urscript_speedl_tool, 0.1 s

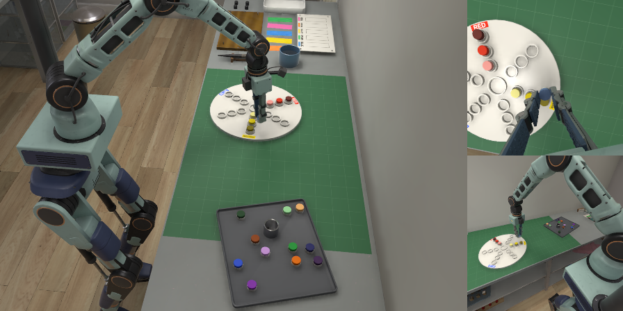R 98 951 1202, 9 99 4, 35 0 -94, 24. Base. Camera 1867, 0 69 72, 100 0 0

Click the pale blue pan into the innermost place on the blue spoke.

speedl(in_tool([0.027, -0.229, 0.006, -0.01, -0.02, -0.35]), a=5)
rq_move(228)
set_base([0.000, 0.000, 0.00])
